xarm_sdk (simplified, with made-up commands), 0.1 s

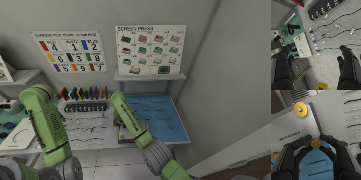R 471 108 69, 0 0 -100, 24 97 0, 20, tips 19 -18 146, 18 18 147, -18 17 146, -18 -18 147. L 417 505 223, 19 47 -86, -26 -82 -50, 126, tips 18 74 147, 18 -74 146, -18 -74 146, -18 74 147. Base. Camera 116 5 717, 74 3 -68, 4 -100 0
right.set_servo_cartesian([470.7, 108.0, 68.8, -179.8, 0.0, 166.0])
right.set_gripper_position(137)
right.move_thumb(18.8, -18.3, 146.4)
right.move_index(18.4, 18.1, 146.5)
right.move_middle(-18.4, 17.5, 146.5)
right.move_ring(-18.4, -18.2, 146.6)
left.set_servo_cartesian([417.0, 505.1, 223.1, -149.7, -2.2, -18.7])
left.set_gripper_position(850)
left.move_thumb(18.4, 74.1, 146.6)
left.move_index(18.4, -73.9, 146.4)
left.move_middle(-18.4, -74.3, 146.5)
left.move_ring(-18.4, 74.0, 146.6)
base.move(0.0, 0.0, 0.0)

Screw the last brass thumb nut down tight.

right.set_servo_cartesian([470.7, 107.9, 69.0, -179.7, 0.0, 194.0])
right.set_gripper_position(140)
right.move_thumb(18.8, -18.4, 146.5)
right.move_index(18.4, 18.4, 146.9)
right.move_middle(-18.4, 18.4, 146.1)
right.move_ring(-18.4, -18.0, 146.2)
left.set_servo_cartesian([417.1, 505.2, 223.1, -149.7, -2.3, -18.7])
left.move_thumb(18.4, 74.0, 146.6)
left.move_index(18.4, -73.7, 146.5)
left.move_middle(-18.4, -74.1, 146.5)
left.move_ring(-18.4, 74.1, 146.5)
base.move(-0.1, 0.0, 0.0)
